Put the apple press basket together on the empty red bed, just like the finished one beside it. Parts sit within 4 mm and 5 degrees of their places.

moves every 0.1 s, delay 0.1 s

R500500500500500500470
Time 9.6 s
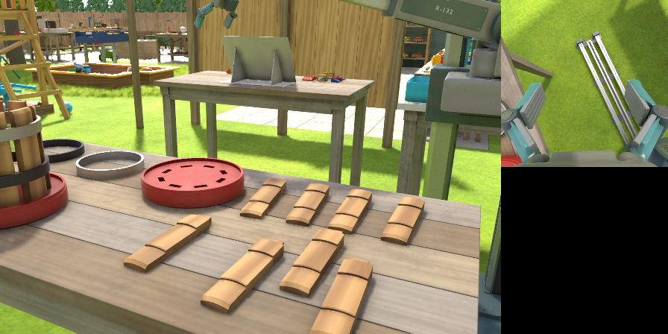C519 R472505613459579546576501565096e519466584

R500500500497506503500
R500500500492515509500
R500500500486528517500
R500500500479540524500
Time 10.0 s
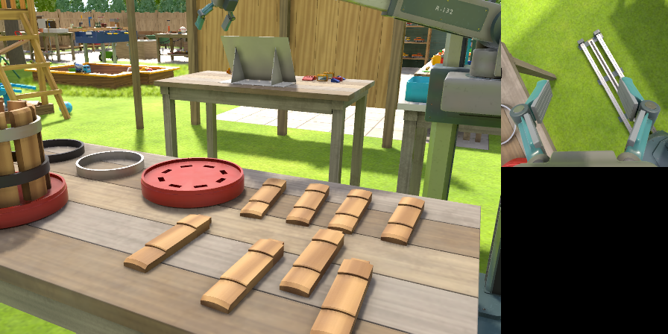C519 R472505613459579546584513552068e519466584

R500500500475549528500
R500500500472553531500
R500500500472554532500
R500500500472554532500
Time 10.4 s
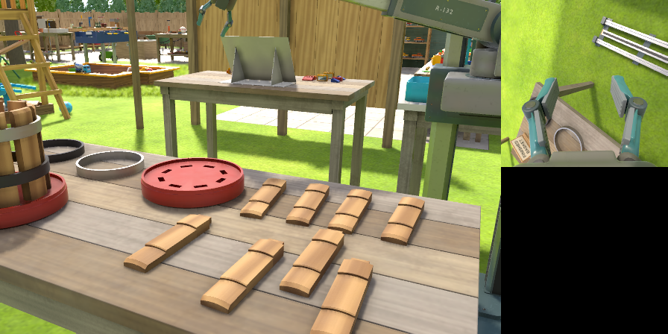C519 R472505613459579546585551489066e519466584

R500500500472554532500
R500500500472555532500
R500500500472555532500
R500500500472555532500
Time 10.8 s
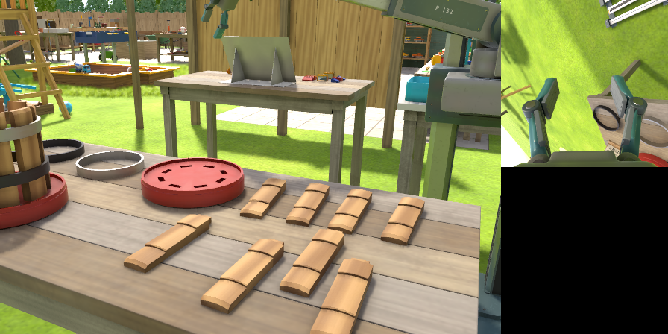C519 R472505613459579547534560428066e519466584

R500500500472554532500
R500500500472554532500
R502504491476545525500
R505511477483532515500
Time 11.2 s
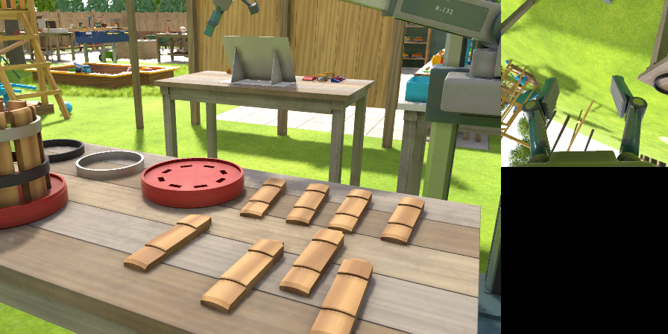C519 R472505613460579547464533413066e519466584

R509518461489521506500
R512524449492516502500
R515526442492516501500
R516528439491516500500
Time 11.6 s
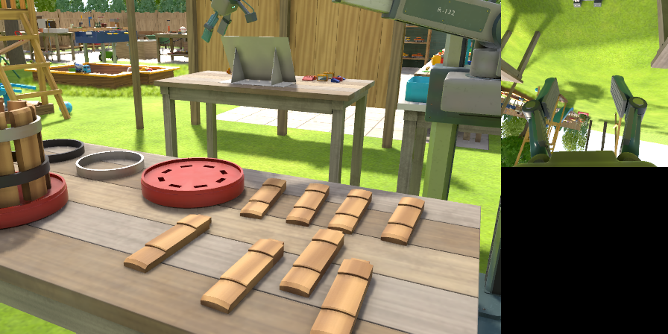C519 R475512597466582546443520421066e519471571

R515529437491516500500
R515529438490516500500
R515529437491516500500
R515529437491517500500
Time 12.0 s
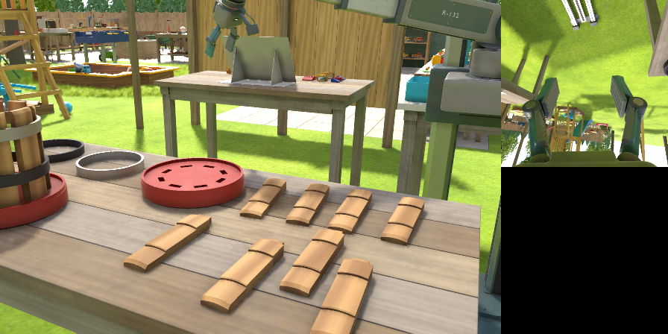C519 R481522576474587542428512432066e520477554

R515529437491517500500
R515528438491517501500
R515528438491516500500
R515528438491516500500
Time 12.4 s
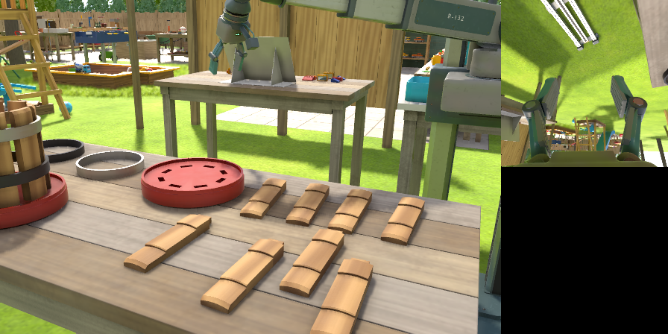C519 R486532554481591538416505447066e521484537

R515528437491516500500
R515529437491517500500
R515528437491517500500
R515528437491517500500
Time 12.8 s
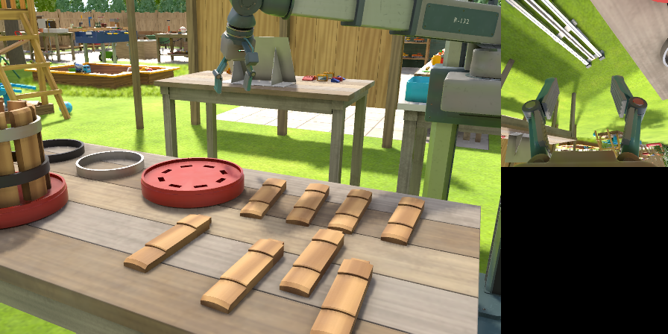C519 R491542533488594532407500464066e522491522

R515528437491517500500
R515527437491517500500
R515528437491517500500
R516529438491517500500
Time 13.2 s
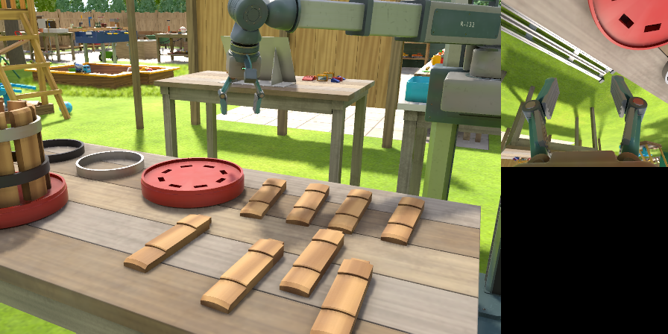C519 R496552511494597524401497484066e523498507

R515529438491517500500
R515529437491517500500
R515529437491517500500
R515530438491518500500
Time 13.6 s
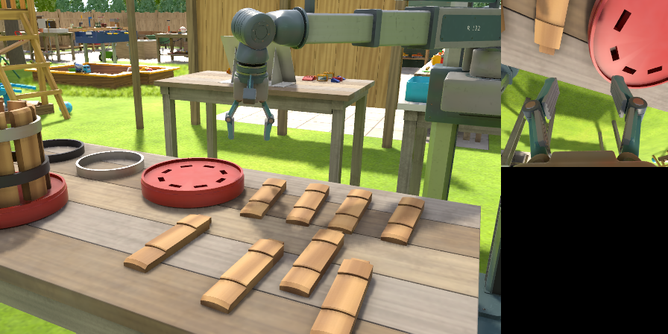C519 R501562489497599515400497505066e525505492

R514532442490518500500
R513534447490519500500
R510534458491517499500
R507530471493515499500
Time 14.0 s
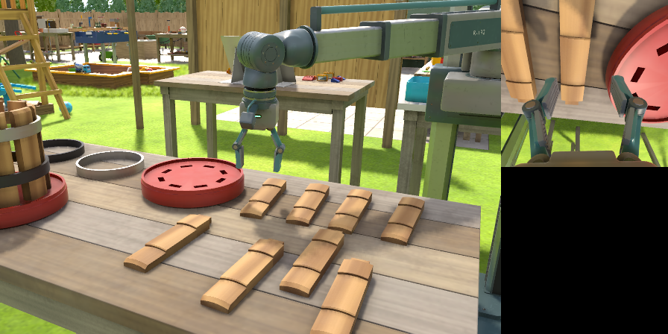C519 R506573470500600504404498526066e528515481

R503522485495510500500
R501512494497506500500
hold
hold
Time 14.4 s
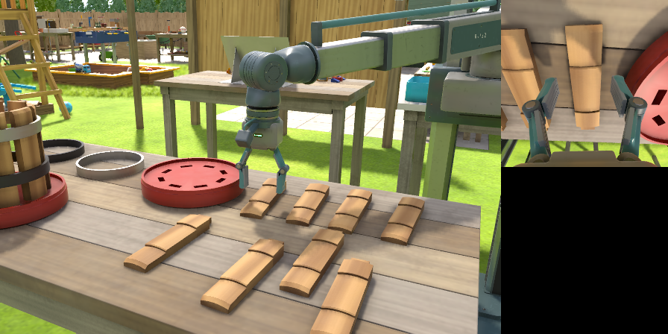C519 R507579466500600500407500536066e528520479

hold
R500508501500499500500
R500516502
R499521502500499500500
R499518502500499500500
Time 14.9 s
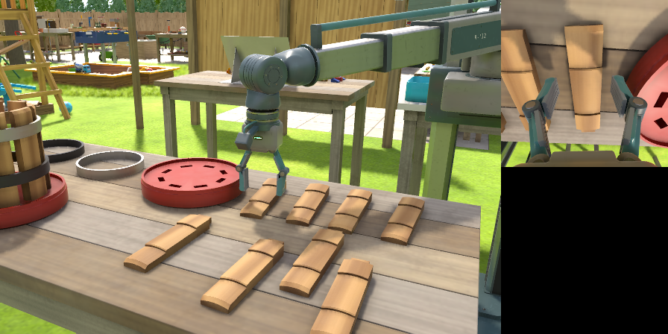C519 R507582467500600500406500535066e528523480

R499511501
hold
hold
hold
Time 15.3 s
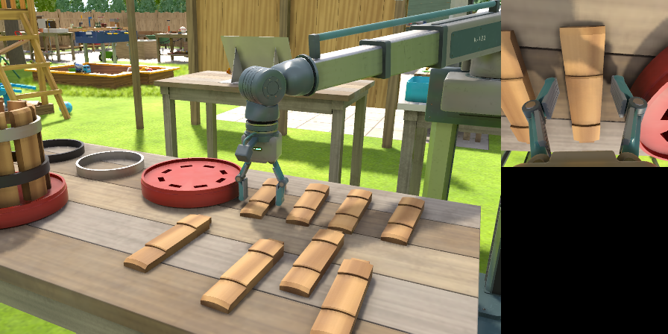C519 R506586467500600500406500534066e527526480

R500500500500500500460
R500500500500500500460
R500500500500500500460
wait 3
R500500500500500500460
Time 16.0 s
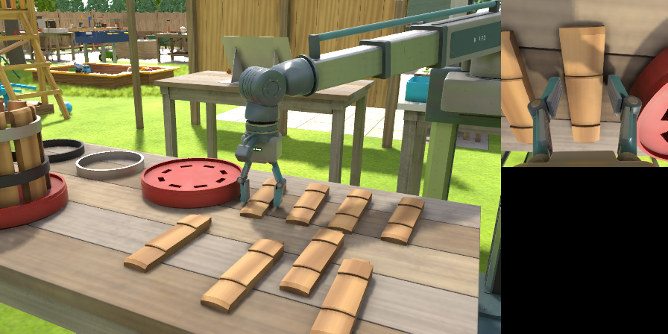C519 R506586467500600500406500534046e527526480

R500500500500500500460
R500500500500500500490
R500500500500500500490
R500498500500500500490
R500488500
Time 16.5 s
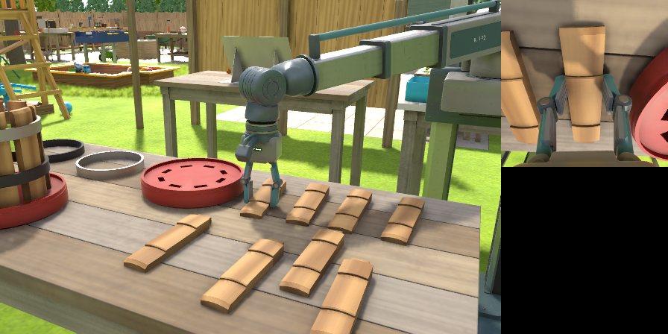C519 R506586467500600500406500534043e527526480

R500476500
R500469500
R500470500
R500480500
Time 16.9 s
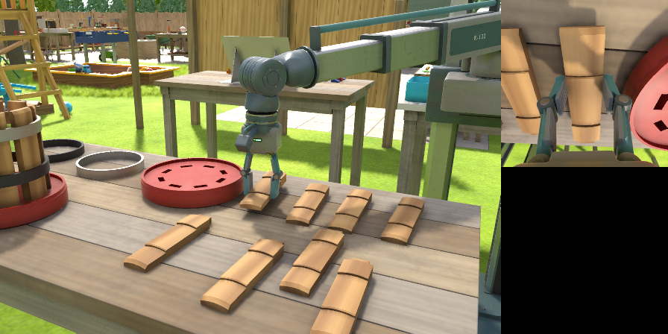C519 R506578467500600500406500534043e528518480

hold
hold
hold
hold
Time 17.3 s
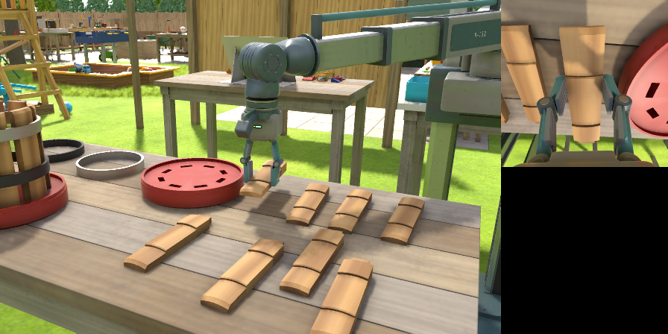C519 R506575467500600500406500534043e528516480

R499496499496499503500
R497492497491499507500
R495487494486499510500
R494485490483500512500
R493483487481501512500
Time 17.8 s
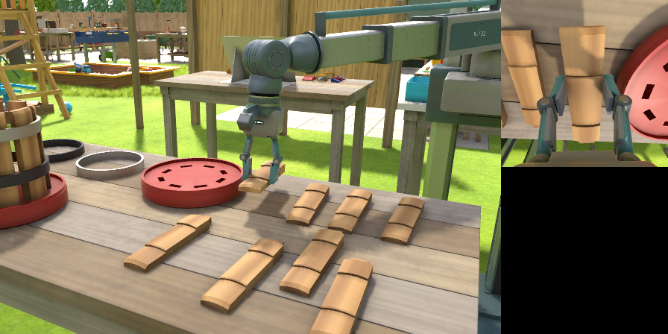C519 R505572466492599489406496533043e532514486

R493483484480501513500
R492482483480502513500
R491482482480503513500
R491482482480504512500
